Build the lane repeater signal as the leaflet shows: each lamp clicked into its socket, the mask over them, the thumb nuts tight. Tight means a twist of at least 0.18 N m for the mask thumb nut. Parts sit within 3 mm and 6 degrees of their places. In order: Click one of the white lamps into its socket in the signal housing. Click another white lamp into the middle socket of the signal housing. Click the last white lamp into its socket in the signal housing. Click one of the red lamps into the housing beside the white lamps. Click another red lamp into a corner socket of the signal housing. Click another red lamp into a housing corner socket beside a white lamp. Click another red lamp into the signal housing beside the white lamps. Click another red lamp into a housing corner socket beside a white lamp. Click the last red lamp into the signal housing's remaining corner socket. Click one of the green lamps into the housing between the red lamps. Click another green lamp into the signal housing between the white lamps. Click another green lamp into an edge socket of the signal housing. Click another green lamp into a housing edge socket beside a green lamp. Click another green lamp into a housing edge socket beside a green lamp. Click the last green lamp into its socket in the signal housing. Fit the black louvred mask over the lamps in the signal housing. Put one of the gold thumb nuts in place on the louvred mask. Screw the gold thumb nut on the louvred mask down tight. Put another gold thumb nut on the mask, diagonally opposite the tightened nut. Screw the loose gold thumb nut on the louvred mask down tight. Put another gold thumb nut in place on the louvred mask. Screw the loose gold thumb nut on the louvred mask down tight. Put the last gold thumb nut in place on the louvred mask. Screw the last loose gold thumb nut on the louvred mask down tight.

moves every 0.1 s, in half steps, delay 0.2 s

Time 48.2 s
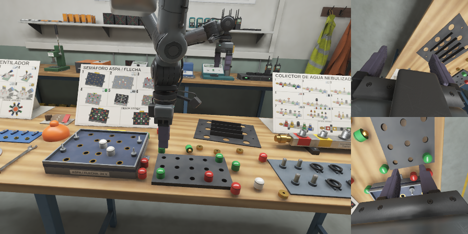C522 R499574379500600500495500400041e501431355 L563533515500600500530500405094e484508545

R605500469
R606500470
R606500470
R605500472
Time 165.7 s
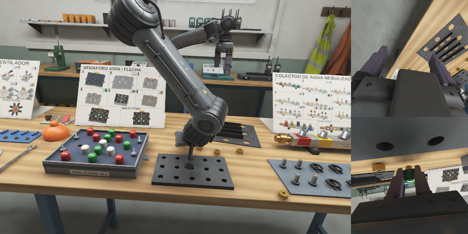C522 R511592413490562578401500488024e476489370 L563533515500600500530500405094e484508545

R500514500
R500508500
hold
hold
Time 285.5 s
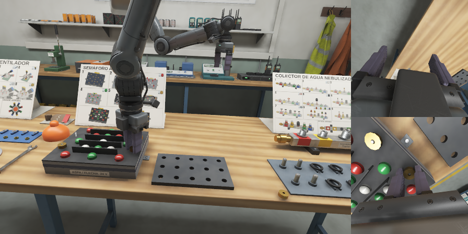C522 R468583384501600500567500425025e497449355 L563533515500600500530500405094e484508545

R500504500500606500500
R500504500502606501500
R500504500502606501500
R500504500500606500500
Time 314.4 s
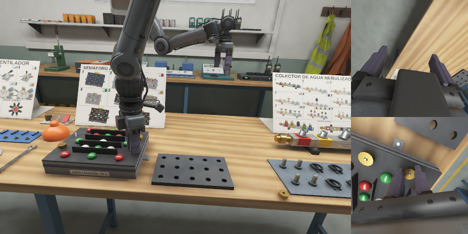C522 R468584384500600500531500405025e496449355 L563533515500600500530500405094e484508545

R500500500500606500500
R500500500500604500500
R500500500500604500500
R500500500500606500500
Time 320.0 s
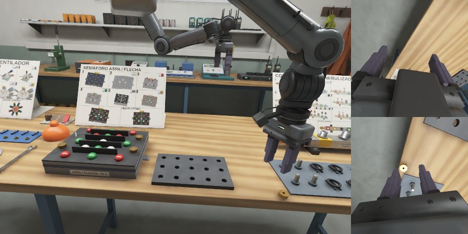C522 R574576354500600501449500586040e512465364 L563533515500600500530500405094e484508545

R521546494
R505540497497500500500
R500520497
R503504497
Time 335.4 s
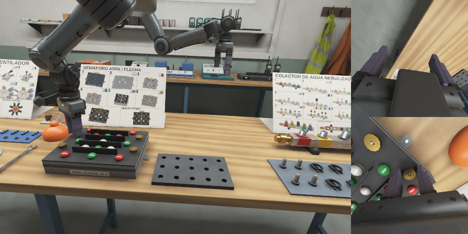C522 R410584408500600500411500545034e463481366 L563533515500600500530500405094e484508545

R499500502500394500500
R500502500500396500500
R498500499500396500500
R500500500500394500500e515518510
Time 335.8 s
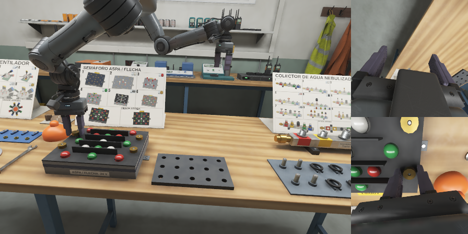C522 R410584408500600500406500467034e466484368 L563533515500600500530500405094e484508545

R503500500500394500500
R502500501500394500500
R498500499500396500500e502506504
R497500500500396500500
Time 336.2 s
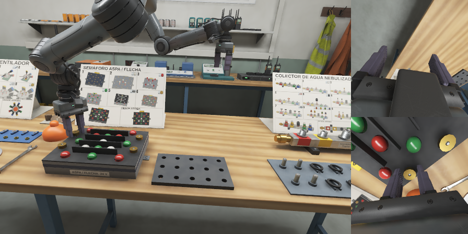C522 R410584408500600500459500409034e469488370 L563533515500600500530500405094e484508545

R500500500500394500500e502500501
R502500501500394500500
R501500498500402500500
R500500500500440500500
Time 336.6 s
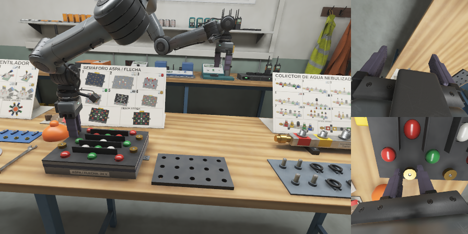C522 R410584408500600500537500407034e469488371 L563533515500600500530500405094e484508545

R500500500500480500500
hold
R500500500500500500466
R500500500
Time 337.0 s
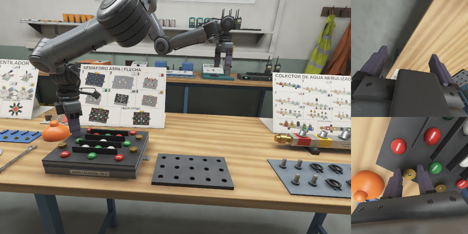C522 R410584408500600500561500421034e470489371 L563533515500600500530500405094e484508545

hold
hold
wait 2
R500500500500508500500
R500500500500546500500
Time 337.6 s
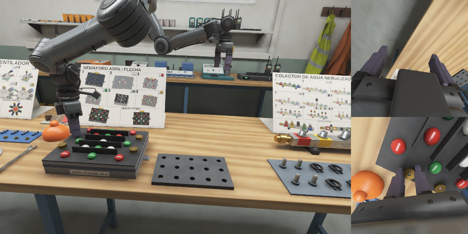C522 R410584408500600500561500421025e470489371 L563533515500600500530500405094e484508545

R500500500500584500500
R500500500500602500500
R500500500500604500500
R500500500500604500500
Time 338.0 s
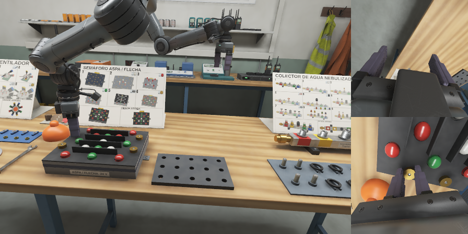C522 R410584408500600500521500402025e468486369 L563533515500600500530500405094e484508545

R500500500500606500500
R500500500500606500500e489490494
R500500500500604500500
R500500500500604500500
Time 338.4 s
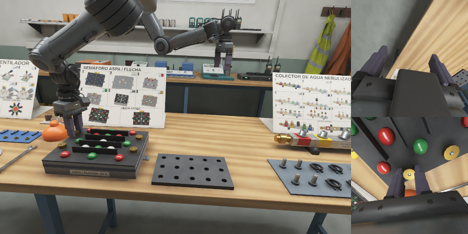C522 R410584408500600500444500417025e465483367 L563533515500600500530500405094e484508545

R500500500498606499500
R500500500498606499500
R500500500500606500500
R498500499500606500500e491490495
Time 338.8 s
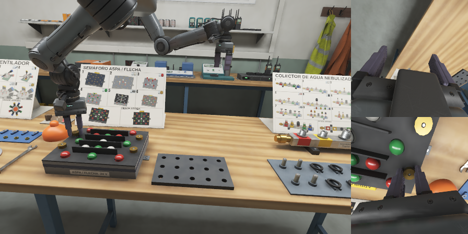C522 R410584408500600500402500483025e461480366 L563533515500600500530500405094e484508545

R498500499500604500500
R498500499500604500500
R498500499500606500500
R498502499500604500500
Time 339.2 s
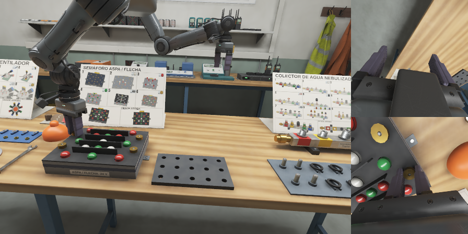C522 R410584408500600500419500559025e459477365 L563533515500600500530500405094e484508545

R498502499500604500500
R497502500500606500500e488490498
R497502500500606500500
R497502500500604500500
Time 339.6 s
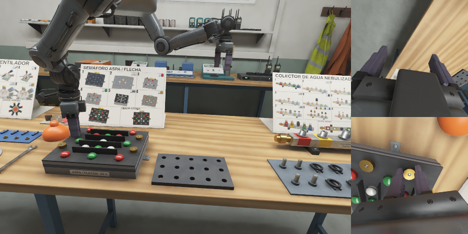C522 R411584408500600500487500599025e455474364 L563533515500600500530500405094e484508545

R497502500500604500500e493496499
R499502502500606500500e499502502
R499502502500606500500e497500500
R499502502500604500500e499502502
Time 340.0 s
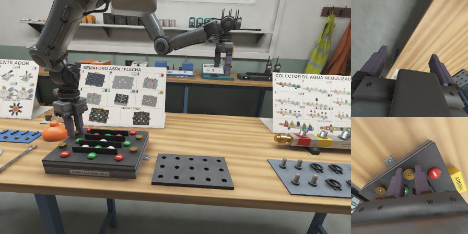C522 R410584408500600500562500578025e454472363 L563533515500600500530500405094e484508545

R499502502500598500500
R499502502500560500500
R499502502500520500500
R499502502500504500500
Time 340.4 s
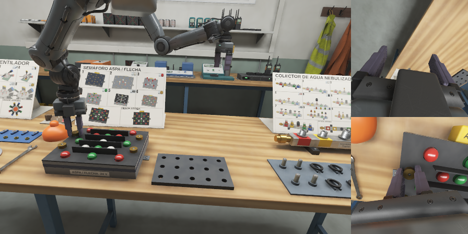C522 R410584408500600500599500516025e453471363 L563533515500600500530500405094e484508545

hold
hold
R499502502500498500514
R499502502500498500509
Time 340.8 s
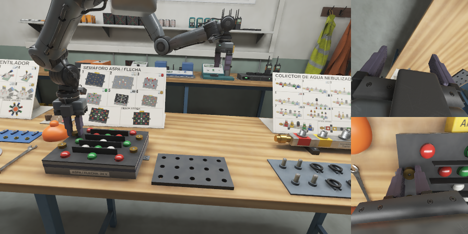C522 R410584408500600500599500512025e452471363 L563533515500600500530500405094e484508545

hold
hold
R500500500500492500500
R500498500500456500500e512510502
R500500500500416500500
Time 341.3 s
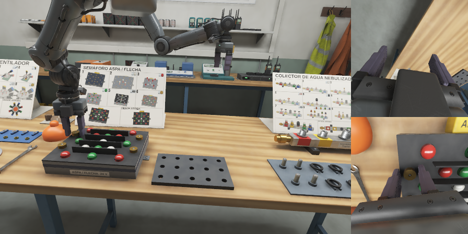C522 R410584408500600500599500513038e452471364 L563533515500600500530500405094e484508545

R503502500500398500500
R500500500500394500500
R500498500500394500500e517516504
R500500500500396500500
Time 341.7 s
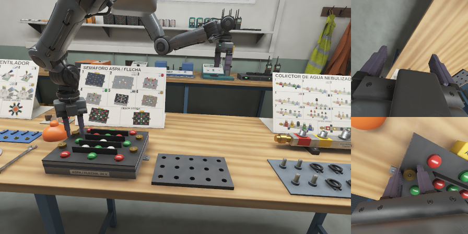C522 R410584408500600500572500569034e456474364 L563533515500600500530500405094e484508545

R500500500500396500500
R500500500500396500500
R500500500500394500500e516516505
R500500500500394500500
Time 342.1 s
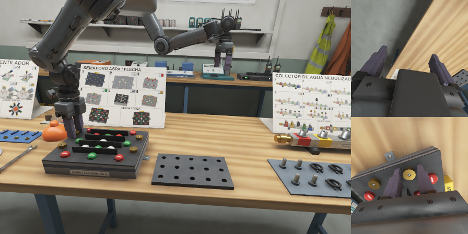C522 R410584408500600500500500600034e459477365 L563533515500600500530500405094e484508545

R500500500498396499500
R498500499498396499500
R500500500500396500500e518516507
R502500501500394500500
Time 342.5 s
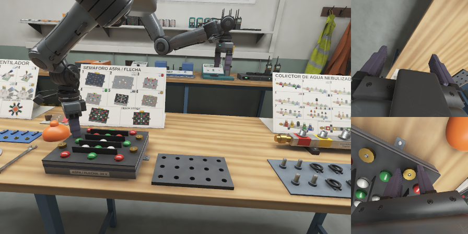C522 R410584408500600500428500570034e462480366 L563533515500600500530500405094e484508545

R502500501500394500500
R497500500499396502500
R500500500500396500500e515518510
R500500500500394500500
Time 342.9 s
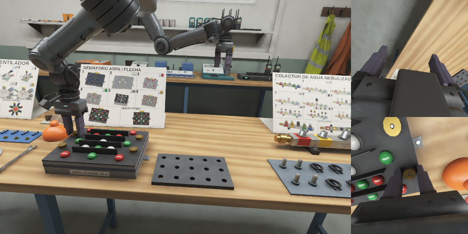C522 R410584408500600500401500486034e465483367 L563533515500600500530500405094e484508545

R501500498500394500500
R500500500500396500500
R500500500500396500500e513518513
R500500500500394500500e505508507
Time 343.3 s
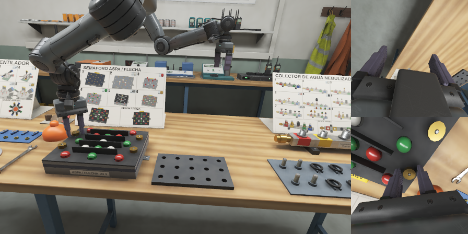C522 R410584408500600500434500425034e468487369 L563533515500600500530500405094e484508545

R502500501500394500500
R498498499500396500500e500502500
R500500500500396500500
R498500499500402500500
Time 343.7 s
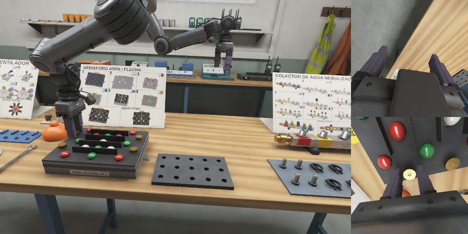C522 R410584408500600500518500402034e469488370 L563533515500600500530500405094e484508545

R502500501500440500500
R500500500500480500500
hold
R500500500500500500466
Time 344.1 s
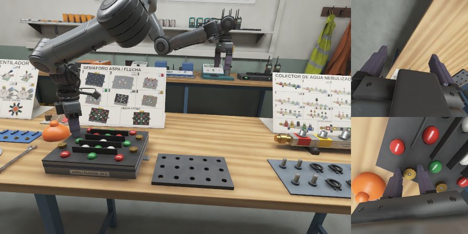C522 R410584408500600499560500420034e470490371 L563533515500600500530500405094e484508545

hold
hold
hold
hold
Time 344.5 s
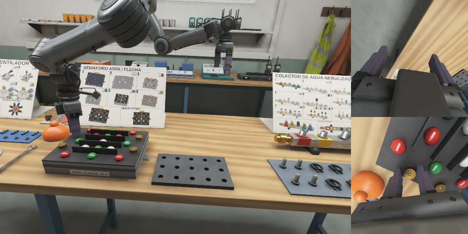C522 R410584408500600499561500420025e470490371 L563533515500600500530500405094e484508545

hold
R500500500500508500500
R500500500500544500500
R500500500500584500500
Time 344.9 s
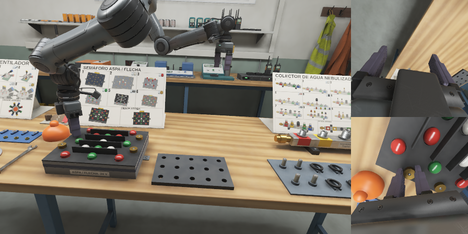C522 R410584408500600499559500419025e470490371 L563533515500600500530500405094e484508545

R500500500500602500500
R500500500500604500500
R500500500500606500500
R500500500500606500500
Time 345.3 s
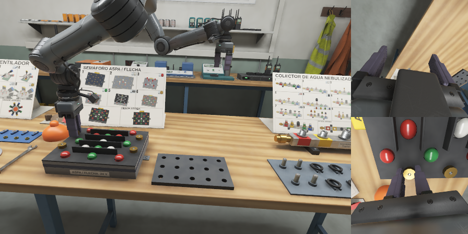C522 R410584408500600500491500400025e467486369 L563533515500600500530500405094e484508545

R500502500500604500500
R500502500500604500500
R500502500498606499500e488490496
R500502500498606499500
